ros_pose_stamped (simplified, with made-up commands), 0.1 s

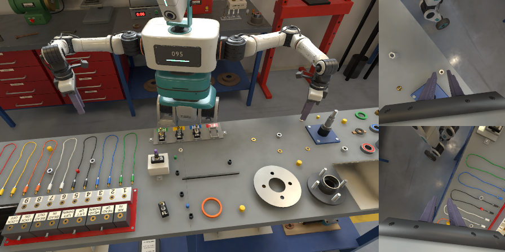R 359 -403 142, 0 0 -100, 88 48 0, 34. L 163 598 40, 0 0 -100, -96 26 0, 33. Base. Camera 1007 204 797, -67 -13 -73, -16 99 -3
right_pose: {position: {x: 0.3587, y: -0.4031, z: 0.1423}, orientation: {x: 0.511, y: 0.859, z: 0.000, w: 0.001}}
right_gripper: {position: 0.0339}
left_pose: {position: {x: 0.1628, y: 0.5984, z: 0.0398}, orientation: {x: 0.607, y: -0.795, z: 0.001, w: 0.000}}
left_gripper: {position: 0.0330}
base: {forward: 0.0000, left: 0.0000, turn_left: 0.000}

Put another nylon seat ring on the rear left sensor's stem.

right_pose: {position: {x: 0.3585, y: -0.4031, z: 0.1417}, orientation: {x: 0.511, y: 0.859, z: 0.000, w: 0.001}}
left_pose: {position: {x: 0.1631, y: 0.5981, z: 0.0393}, orientation: {x: 0.607, y: -0.795, z: 0.001, w: 0.000}}
base: {forward: -0.0001, left: 0.0000, turn_left: 0.000}
